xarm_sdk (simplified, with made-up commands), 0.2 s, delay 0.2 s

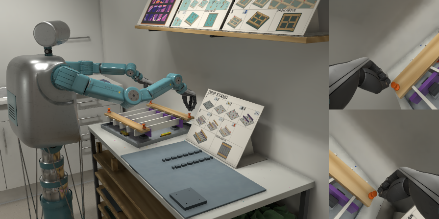R 715 -293 142, 8 0 -100, 100 2 8, 0, tips 14 45 123, 22 50 125, 5 49 124. L 710 107 140, 8 0 -100, -99 7 -8, 0, tips 13 -45 122, 21 -50 125, 4 -49 125. Base. Camera -474 -1719 687, 56 78 -28, 81 -59 -2
right.set_servo_cartesian([715.3, -293.1, 142.1, 175.2, 0.0, 90.9])
right.set_gripper_position(0)
right.move_thumb(14.4, 44.6, 123.1)
right.move_index(21.9, 50.2, 125.2)
right.move_middle(4.6, 48.7, 124.3)
left.set_servo_cartesian([710.0, 107.3, 140.4, -175.2, 0.2, -94.2])
left.set_gripper_position(0)
left.move_thumb(13.1, -45.3, 122.3)
left.move_index(20.8, -49.6, 125.3)
left.move_middle(4.0, -49.1, 124.5)
base.move(0.0, 0.0, 0.0)

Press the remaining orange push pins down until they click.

right.set_servo_cartesian([715.3, -292.9, 143.3, 175.2, 0.0, 90.9])
right.move_thumb(16.9, 59.9, 116.3)
right.move_index(19.7, 37.6, 119.4)
right.move_middle(4.8, 43.9, 121.6)
left.set_servo_cartesian([710.1, 107.4, 140.5, -175.1, 0.2, -94.2])
left.move_thumb(16.9, -58.7, 116.3)
left.move_index(19.9, -37.5, 119.3)
left.move_middle(4.6, -43.7, 121.7)
base.move(0.0, 0.1, 0.0)
